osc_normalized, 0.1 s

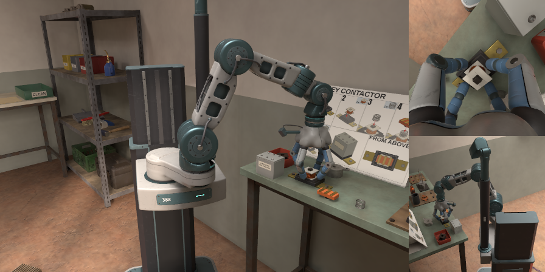R 223 457 42, 0 0 -100, -45 89 0, 53, tips 0 -36 157, 36 0 157, 0 36 158, -37 0 158. Base. Camera 1093 -85 496, -93 20 -32, 22 98 -2

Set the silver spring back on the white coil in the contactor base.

[0.006, 0.002, 0.063, 0.000, 0.000, 0.000, 0.41, 0.000, 0.029, 0.000, -0.025, 0.000, 0.001, 0.000, -0.032, 0.000, 0.030, 0.000, 0.002, 0.000, 0.000, 0.000]
